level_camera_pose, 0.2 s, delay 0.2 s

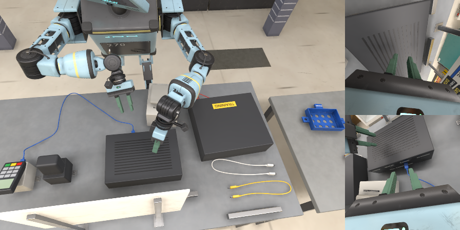R -162 846 540, 25 74 -62, -97 21 -13, 34. L -25 873 372, -22 90 -38, -25 -42 -87, 26. Base. Camera 1012, 4 85 52, 100 -5 0
R459712385525574438403521487034 L494718343478590462475458413026 B500500500

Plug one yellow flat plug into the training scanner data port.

R453688393546567441414550489034 L509717345503595469509468406026
